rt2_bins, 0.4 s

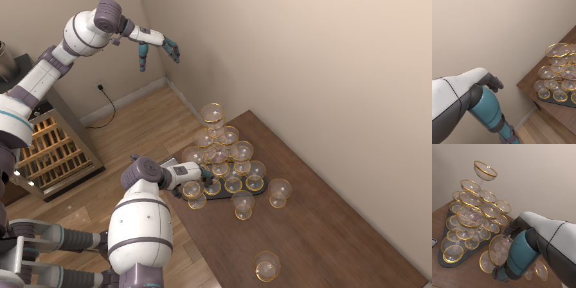R 602 -56 253, 1 -1 -100, 98 19 1, 79, tips 21 8 153, 30 107 155, 5 107 155. L 620 444 405, 0 0 -100, -100 0 0, 119, tips 21 13 152, 30 -130 154, 6 -130 154. Camera 644 -530 1123, 8 58 -81, 95 -29 -11

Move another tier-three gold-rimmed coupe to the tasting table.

0 128 127 56 128 127 129 118 128 128 128 128 128 128 128 128 128 128 128 128 128 128 128 0 128 128 128 128 128 128 128 128 128
